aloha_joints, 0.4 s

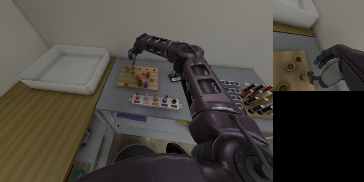R joints 87 25 -100 53 86 -44 13, 693 -137 85, 0 0 -100, 95 31 0, 27, tips 13 20 105, 20 59 105, 5 59 105, -8 33 55, -18 32 50. Torso joints 614. Head -14 54. Camera 122 -20 525, 56 -14 -81, -25 -97 0
[1.524, 0.442, -1.738, 0.917, 1.510, -0.763, 0.228, 0.33, 0.013, 0.020, 0.105, 0.020, 0.059, 0.105, 0.005, 0.059, 0.105, -0.008, 0.033, 0.055, -0.018, 0.032, 0.050, 0.614, -0.250, 0.950]

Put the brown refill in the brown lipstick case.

[1.485, 0.433, -1.735, 0.894, 1.498, -0.731, 0.219, 0.33, 0.013, 0.019, 0.104, 0.020, 0.059, 0.105, 0.005, 0.060, 0.105, -0.008, 0.033, 0.055, -0.018, 0.032, 0.050, 0.614, -0.250, 0.950]
